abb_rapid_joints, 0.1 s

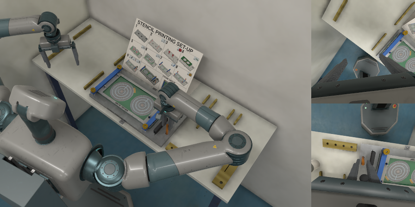R joints 99 56 -99 130 -88 85 85, 464 -263 98, 0 0 -100, 19 98 0, 27. L joints 107 62 -91 122 -76 98 -83, 483 323 209, 0 0 -100, 57 -82 0, 128. Torso joints 683. Base. Camera -203 -545 1339, 50 26 -83, 46 -89 0
T_ROB_R: MoveAbsJ [98.7,55.9,-99.1,130.4,-87.9,85.4,85.3], vmax, fine, tool0;
T_ROB_R: g_MoveTo 26.7;
T_ROB_L: MoveAbsJ [107.0,61.6,-90.6,122.2,-75.5,97.7,-83.4], vmax, fine, tool0;
T_ROB_L: g_MoveTo 127.9;
Set_torso [682.8];
Set_base [0.0,0.0,0.0];

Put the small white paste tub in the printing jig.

T_ROB_R: MoveAbsJ [101.1,55.9,-97.4,130.1,-84.5,87.4,84.9], vmax, fine, tool0;
